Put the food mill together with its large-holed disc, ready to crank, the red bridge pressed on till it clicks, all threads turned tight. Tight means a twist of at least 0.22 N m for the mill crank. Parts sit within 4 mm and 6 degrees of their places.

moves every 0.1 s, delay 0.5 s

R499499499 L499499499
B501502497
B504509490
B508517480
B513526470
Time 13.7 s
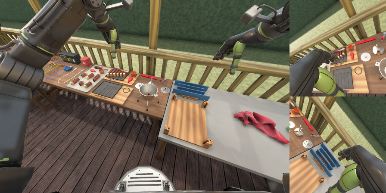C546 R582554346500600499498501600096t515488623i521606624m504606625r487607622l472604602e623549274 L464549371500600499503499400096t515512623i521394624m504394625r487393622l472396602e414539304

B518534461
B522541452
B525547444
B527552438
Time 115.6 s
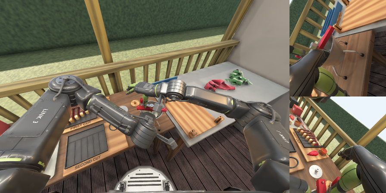C546 R488599338463591520421458544096t518486623i521604625m504607625r487607622l472603603e598578298 L501623311480597512466504406096t515512623i520395624m504396625r487394621l472395602e434560312

R519499492t481483495 Li505498499l496508505
R513499493t478477493 Li505497499l496509506
Rt476474491 L493507496i506495498r496503502l494510507
R506499499t473471489 Lr494503502l493511507
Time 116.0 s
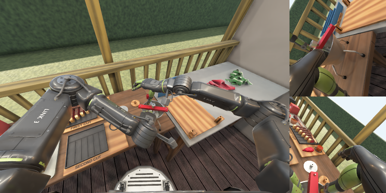C546 R497598344462590520422457545095t529496625i521604625m504607625r487607622l472603603e604574295 L502623312480597514465506406096t515512623i518396624m504394625r488393621l474391599e435560312

Rt472469486 Li507494498r493504502l492512508
Rt472468485 Li510495499r492505502l491513508
Rt473467483 Li510497500m499501500r491506502l489513508
Rt473467481 Li511499500l488514509
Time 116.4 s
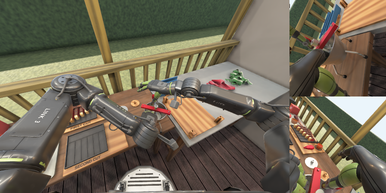C546 R503599341461590521422456545086t527505627i521604625m504607625r487607622l472603603e610573289 L503623311479597514462506408096t515512623i517398625m505394626r492392620l477390598e436559312

Rt473466480 Li512500500r490507503l487514508
Rt473466479 Li512501501r489508503l486515509
Rt474467479 Li511500501r488508503l485517509
Li511501501l483517509
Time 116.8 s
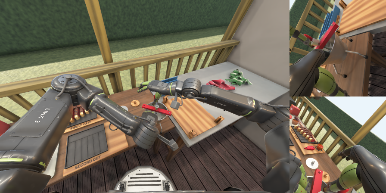C546 R503598340460589520423455545092t521499626i521604625m504607625r487607622l472603603e610573289 L503623311479597515461505408096t515512623i516397624m505393626r493391620l478390598e436559312

Li511502501m499499499r487507502l482517509
Rt473468479 Li512502501r486507502l481517508
Rt474467479 Lm499498498l481517508
Rt475468479 Lm499497498r485507502l480517508
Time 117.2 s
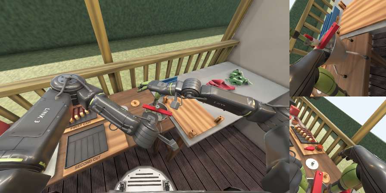C546 R503598340460589520423455545095t519495625i521604625m504607625r487607622l472603603e610573289 L504623312479597515460505409096t515512623i517399625m505394626r493392621l478391599e436559312

R506499503 L491509497i513502500m499496498
R502499502t476468480 L493509497i513502501m498494498r484507502l481517508
R499498502t478470481 L495508497i514502501m499493498r484507501
R498497502 L497508498i514503501m499492498r485507501
R497497501t480474483 L497507498i514503500m500490497r485507501l483517507
R496495501t482477484 L497507499i514501500m501489497r485507501l483516507
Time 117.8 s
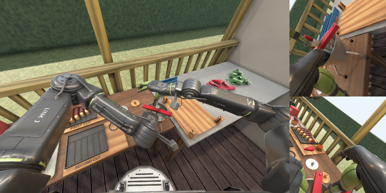C546 R503598340459589520423455545096t519494625i521604625m504607625r487607622l472603603e610574289 L504623311479597515459505409096t515512623i517400626m505398626r492393622l477393600e436559312

R498492503t482480485 Lm502488497r485507501l484516506
R500486505t483483487 Li511499500m502486496l485515506
R501480506t483487489 Li509501500m503484496l487515506
R501475507t482490491 L492508501i509500500m503482496l486514505
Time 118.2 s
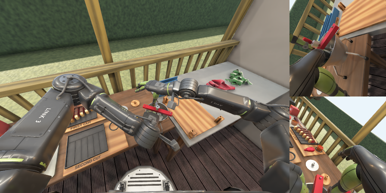C546 R500598340460589520423455546096t517486622i521604625m504607625r487607622l472603603e607574291 L505623311479597515459506409096t515512623i519403626m502399626r490394621l475394601e437559312

R497475506t508512508 L495508501i505500500m502480497l497510503
R496477507t514516511 L494508501i504499500m502479497r498501501l498506501
R497482507t513515509 L494509502i503499499m501477496r499499500l498508502
R498487505 L494509503i501498499m501476496r500499500l498504501
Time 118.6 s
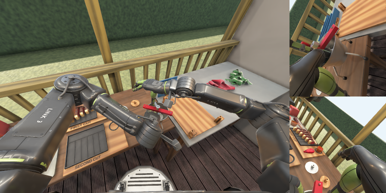C546 R497596340461590520423456546096t516477619i521604625m504607625r487607622l472603603e605574294 L506623312480597515460506408094t515512623i523404627m502401626r487394621l473395602e438559312

R498494503t503504502 Li500497499m501474496r501498500l498503500
Li498498500m500473495r502498500l499502500
R499500501 Li498498500m500472495r503498500l499502499
Li497499500m500470494r506498499l499501499
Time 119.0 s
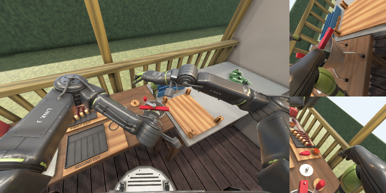C546 R497586344463590521421457544096t508479619i521604625m504607625r487607622l473603603e603568297 L505623313479597515463506407094t515512623i529405627m505402625r477399622l468403607e437560312

Li498498499r506498499l500500499
L496508502497499500500i498499499r505499499l499500500
R500501502 Li497499500m501473494r503499500l500499499
R500501503 Li497500500l501500500
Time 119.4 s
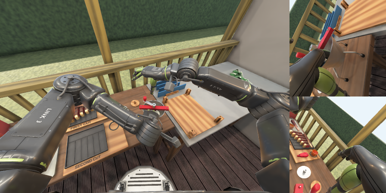C546 R497582345463591521421457544096t515487623i521604625m504607625r487607622l473603603e602566298 L505623313479597515464506407095t515512623i528404627m505401625r479396622l470403606e437560313

Li498502501l502500500
Lm503478494l501503501
Li501503501l500502501
hold
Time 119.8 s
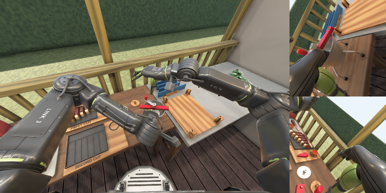C546 R497582345463591521421457544096t515488623i521604625m504607625r487607622l473603603e602566298 L505623313479597514465506407096t515512623i524402626m503396625r486394621l471399604e437560312

Lm504481494l499503502
Lm504482495l499502501
R500496500 L499506499i503502500
R502488500 L499503499m504483495
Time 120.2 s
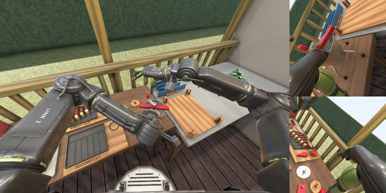C546 R497583346463591521421458544096t515488623i521604625m504607625r487607622l473603603e602566298 L504623314479597514466506406096t515512623i519401626m502392625r487393622l474397602e437560312

R507482498500502500500 L500500499i503503501m504484496
R515480494500506500500 L501497499i503505502m504485496l498502501
R522480490500509500500 L501493498m503487497r500501500l497505502
R526483488500509500500 L501490497i502504501m502489497l497502501
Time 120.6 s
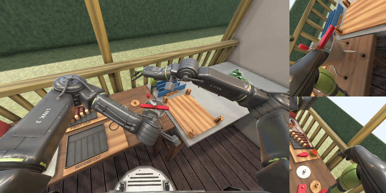C546 R497583346463591521421458544096t515488623i521604625m504607625r487607622l473603603e602566298 L504623314479597514466506406096t515512623i519403626m503391625r487393622l474397602e437560312

R527486488500509500500 L500488496i501502500m500495498l497504502
R527487489500510500500 L500484495m500499499l498501501
R525489489500509500500 L498480495i500501500m499501500l499505503e499487501
R520491491500507500500 L497477495m499503501l501502501
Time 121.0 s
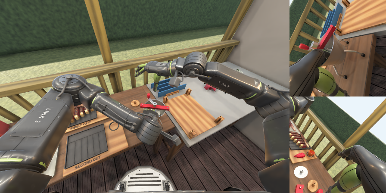C546 R502575344464590523424457549096t515488623i521604625m504607625r487607622l473603603e605563296 L505622313479597512466504406096t515512623i521403627m506387624r488393622l474397602e437559312

R513494494500505499500 L497476497i499499500m498505501l501497499
R505497497 L497478497i499492498m498508501l501494498
L496476499i499491498m498508501
L494470500i500493498l500498499e494480497
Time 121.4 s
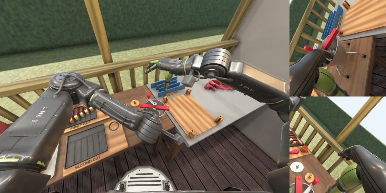C546 R514570340467590528432457559096t515488623i521604625m504607625r487607622l473603603e613560288 L505617311479597511465503406096t515512623i522404627m507383623r488394622l471400604e436557312

R499499499500500500500 L488468502i500497499m500503501e487473494
L478472505e473469490
L469478508e462476487
R498499499 L464484510e457488485
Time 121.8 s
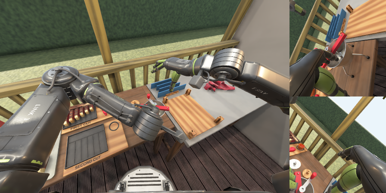C546 R519568338469590530435457563096t515488623i521604625m504607625r487607622l473603603e617558283 L504607310479597512465504406096t515512623i521400626m505390624r488394622l472397603e435552312

L464487511
L465488511
L469489509
L476492506
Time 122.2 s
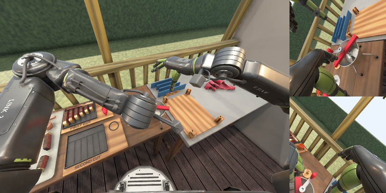C546 R519568338469590530435457563096t515488623i521604625m504607625r487607622l473603603e617558283 L497594312479597512465504406096t515512623i521398625m504394625r488394622l472396603e428541309

L485495504
L493497502
hold
hold
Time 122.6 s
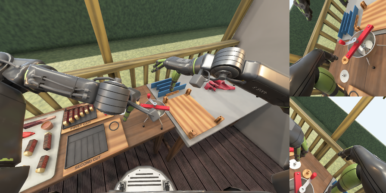C546 R519568338469590530435457563096t515488623i521604625m504607625r487607622l473603603e617558283 L482589317480597511465504406096t515512623i521398625m504394625r488394622l472396603e410538302

hold
hold
hold
R499498498
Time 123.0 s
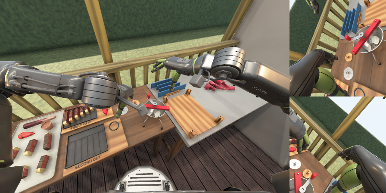C546 R519568338469591530435457563096t515488623i521604625m504607625r487607622l473603603e618558283 L477587319480597511465504406096t515512623i521398625m504394625r488394622l472396603e402538297

R499497497
hold
R500499498
hold
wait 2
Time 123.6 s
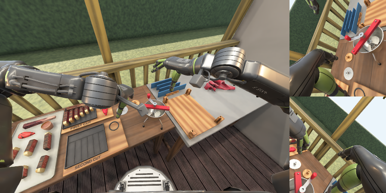C546 R519568338469591530435458563096t515488623i521604625m504607625r487607622l473603603e617558283 L477587319480597511465504406096t515512623i521398625m504394625r488394622l472396603e402538297

hold
hold
hold
hold
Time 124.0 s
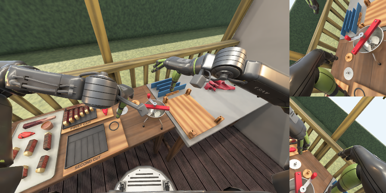C546 R519567337469591530435457563096t515488623i521604625m504607625r487607622l473603603e618558283 L477587319480597511465504406096t515512623i521398625m504394625r488394622l472396603e402538297

hold
hold
hold
hold
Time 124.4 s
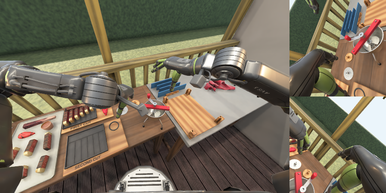C546 R519567337469591530435457563096t515488623i521604625m504607625r487607622l473603603e618558283 L477588319480597511465504406096t515512623i521398625m504394625r488394622l472396603e402538297

hold
hold
hold
hold
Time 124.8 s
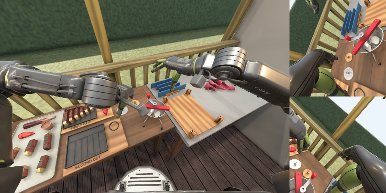C546 R519567337469591530435457563096t515488623i521604625m504607625r487607622l473603603e618558283 L477588319480597511465504406096t515512623i521398625m504394625r488394622l472396603e402538297

done
